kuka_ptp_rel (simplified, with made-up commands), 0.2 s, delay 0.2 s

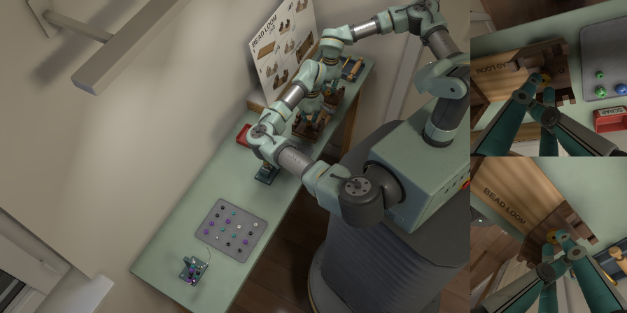R joints 92 35 -107 92 -115 88 -96, 533 -197 75, 0 0 -100, 60 -80 0, 31, tips 0 34 129, 12 13 156, -16 8 156. L joints 72 5 -79 88 -151 123 164, 473 -44 75, 0 1 -100, -60 80 1, 30, tips 0 -34 130, 13 -12 156, -15 -8 155. Torso joints 386. Base. Camera -197 658 1309, 49 -27 -83, -62 -78 -11

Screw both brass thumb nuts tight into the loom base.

R: GRIP(30.8)
R: SET_middle({middle_x -1.5, middle_y 1.2, middle_z 0.1})
L: PTP_REL {A1 0.14, A2 -0.12, A3 -0.18, A4 -0.15, A5 -0.02, A6 0.10, A7 0.07}
L: GRIP(30.7)
